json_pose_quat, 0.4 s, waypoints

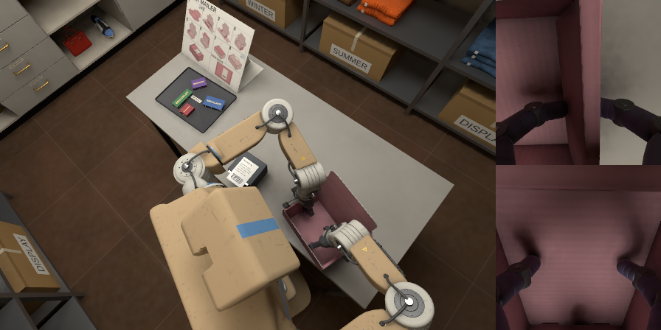R 328 -26 18, -1 18 -98, -100 -3 1, 78, tips 0 -47 146, 0 47 146. L 326 118 22, 0 -1 -100, -5 100 -1, 19, tips 0 19 133, 0 -16 131. Base. Camera 85 -104 1125, 11 40 -91, 88 -46 -9
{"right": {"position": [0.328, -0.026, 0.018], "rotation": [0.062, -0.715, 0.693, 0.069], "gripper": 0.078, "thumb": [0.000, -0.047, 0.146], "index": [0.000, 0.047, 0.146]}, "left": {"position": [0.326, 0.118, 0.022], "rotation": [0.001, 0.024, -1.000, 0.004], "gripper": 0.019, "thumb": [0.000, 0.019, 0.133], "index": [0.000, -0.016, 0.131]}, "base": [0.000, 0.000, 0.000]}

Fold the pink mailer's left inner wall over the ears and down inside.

{"right": {"position": [0.327, -0.029, 0.010], "rotation": [0.062, -0.716, 0.692, 0.062], "gripper": 0.064, "thumb": [0.000, -0.046, 0.146], "index": [0.000, 0.044, 0.148]}, "left": {"rotation": [0.000, 0.021, -1.000, 0.002], "gripper": 0.000, "thumb": [0.000, -0.007, 0.116], "index": [0.000, 0.010, 0.119]}, "base": [0.000, 0.000, -0.001]}
